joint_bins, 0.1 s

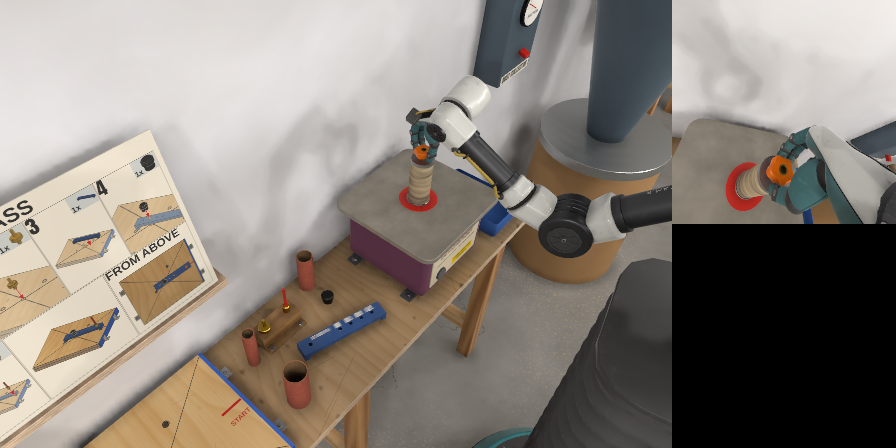R joints 44 -6 81 -27 -94 31, 606 -247 338, 0 1 -100, 79 -61 0, 32, tips 15 23 124, 24 71 125, 6 70 125, -10 40 58, -21 39 54. Torso joints 453. Base. Camera 242 673 1099, 39 -58 -72, -84 -54 -2

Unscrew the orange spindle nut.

127 139 135 163 127 94 47 128 128 128 128 128 128 128 128 128 128 128 127 128 129 127 128 128 128 128
